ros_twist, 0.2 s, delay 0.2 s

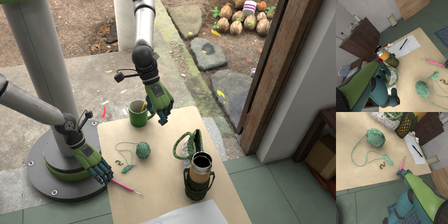R 430 32 10, -5 -16 -99, 82 56 -14, 96, tips 15 -36 106, 21 130 107, 3 130 108, -12 131 104, -31 125 83. L 458 285 203, -1 0 -100, -99 -14 1, 22, tips 17 -21 107, 17 -73 108, 6 -43 74, -9 -40 66, -22 -39 60. Camera 1083 -15 1002, -59 33 -74, 45 89 4

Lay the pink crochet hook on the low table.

right_twist: {linear: {x: 0.031, y: 0.024, z: 0.001}, angular: {x: 0.00, y: 0.00, z: 0.00}}
right_gripper: {position: 0.096}
right_thumb: {thumb_x: 0.000, thumb_y: 0.000, thumb_z: 0.000}
right_index: {index_x: 0.000, index_y: 0.000, index_z: 0.000}
right_middle: {middle_x: 0.000, middle_y: 0.000, middle_z: 0.000}
right_ring: {ring_x: 0.000, ring_y: 0.000, ring_z: 0.000}
right_little: {little_x: 0.000, little_y: 0.000, little_z: 0.000}
left_twist: {linear: {x: 0.000, y: 0.000, z: 0.000}, angular: {x: 0.00, y: 0.00, z: 0.00}}
left_gripper: {position: 0.022}
left_thumb: {thumb_x: 0.000, thumb_y: 0.000, thumb_z: 0.000}
left_index: {index_x: 0.000, index_y: 0.000, index_z: 0.000}
left_middle: {middle_x: 0.000, middle_y: 0.000, middle_z: 0.000}
left_ring: {ring_x: 0.000, ring_y: 0.000, ring_z: 0.000}
left_little: {little_x: 0.000, little_y: 0.000, little_z: 0.000}
